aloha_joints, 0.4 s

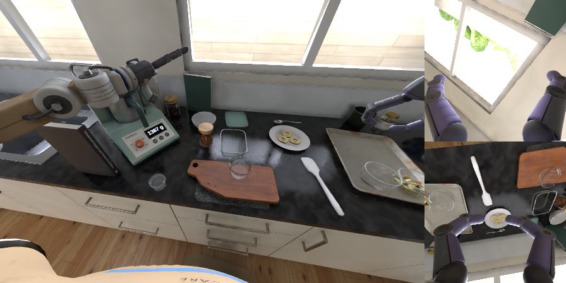R joints 135 29 -123 67 -84 38 35, 485 -324 334, 18 12 -98, 2 99 13, 34, tips 0 -26 130, 0 25 130. L joints 73 69 -63 119 -9 -29 26, 571 289 429, 94 -33 4, 31 83 -47, 126, tips 0 96 131, 0 -96 133. Torso joints 585. Base. Head 14 43. Camera 97 22 560, 71 18 -69, 25 -97 0
[1.279, 1.203, -1.098, 2.069, -0.165, -0.506, 0.459, 1.00, 0.000, 0.096, 0.131, 0.000, -0.096, 0.133, 2.350, 0.502, -2.148, 1.167, -1.464, 0.670, 0.615, 0.27, 0.000, -0.026, 0.130, 0.000, 0.025, 0.130, 0.585, 0.000, 0.000, 0.000, 0.250, 0.752]

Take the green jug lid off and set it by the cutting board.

[1.351, 0.929, -1.022, 1.866, -0.208, -1.059, 0.791, 1.00, 0.000, 0.096, 0.131, 0.000, -0.096, 0.133, 2.397, 0.377, -2.256, 1.145, -1.466, 0.705, 0.598, 0.27, 0.000, -0.026, 0.130, 0.000, 0.025, 0.131, 0.585, 0.000, 0.000, 0.000, 0.247, 0.751]
